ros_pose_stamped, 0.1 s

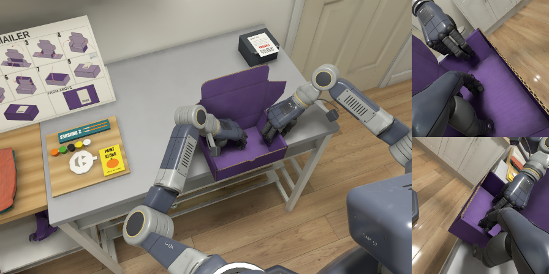R 512 -127 847, 0 1 -100, -1 100 1, 27, tips 16 35 122, 24 76 126, 6 76 125, -10 41 63, -21 40 57. L 537 29 817, 1 0 -100, -2 100 0, 55, tips 15 -12 125, 24 -83 125, 6 -82 125, -10 -41 66, -21 -40 59. Base. Camera 36 271 1715, 53 -17 -83, -34 -94 -2
right_pose: {position: {x: 0.5117, y: -0.1270, z: 0.8475}, orientation: {x: -0.003, y: 1.000, z: 0.003, w: 0.002}}
right_gripper: {position: 0.0265}
right_thumb: {thumb_x: 0.0161, thumb_y: 0.0348, thumb_z: 0.1223}
right_index: {index_x: 0.0235, index_y: 0.0762, index_z: 0.1257}
right_middle: {middle_x: 0.0062, middle_y: 0.0764, middle_z: 0.1253}
right_ring: {ring_x: -0.0095, ring_y: 0.0411, ring_z: 0.0633}
right_little: {little_x: -0.0214, little_y: 0.0396, little_z: 0.0569}
left_pose: {position: {x: 0.5371, y: 0.0294, z: 0.8173}, orientation: {x: -0.011, y: 1.000, z: 0.001, w: 0.004}}
left_gripper: {position: 0.0555}
left_thumb: {thumb_x: 0.0150, thumb_y: -0.0122, thumb_z: 0.1245}
left_index: {index_x: 0.0237, index_y: -0.0832, index_z: 0.1252}
left_middle: {middle_x: 0.0063, middle_y: -0.0822, middle_z: 0.1251}
left_ring: {ring_x: -0.0100, ring_y: -0.0406, ring_z: 0.0662}
left_little: {little_x: -0.0214, little_y: -0.0395, little_z: 0.0592}
base: {forward: 0.0000, left: 0.0000, turn_left: 0.000}

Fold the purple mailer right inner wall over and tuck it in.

right_pose: {position: {x: 0.5133, y: -0.1317, z: 0.8488}, orientation: {x: -0.002, y: 1.000, z: 0.001, w: 0.001}}
right_gripper: {position: 0.0124}
right_thumb: {thumb_x: 0.0159, thumb_y: 0.0344, thumb_z: 0.1230}
right_index: {index_x: 0.0234, index_y: 0.0714, index_z: 0.1249}
right_middle: {middle_x: 0.0062, middle_y: 0.0729, middle_z: 0.1245}
right_ring: {ring_x: -0.0095, ring_y: 0.0408, ring_z: 0.0640}
right_little: {little_x: -0.0210, little_y: 0.0397, little_z: 0.0575}
left_pose: {position: {x: 0.5366, y: 0.0338, z: 0.8034}, orientation: {x: -0.011, y: 1.000, z: 0.001, w: 0.000}}
left_gripper: {position: 0.0697}
left_thumb: {thumb_x: 0.0164, thumb_y: 0.0002, thumb_z: 0.1240}
left_index: {index_x: 0.0236, index_y: -0.0824, index_z: 0.1252}
left_middle: {middle_x: 0.0063, middle_y: -0.0858, middle_z: 0.1261}
left_ring: {ring_x: -0.0101, ring_y: -0.0402, ring_z: 0.0656}
left_little: {little_x: -0.0212, little_y: -0.0395, little_z: 0.0594}
base: {forward: 0.0000, left: 0.0001, turn_left: 0.000}
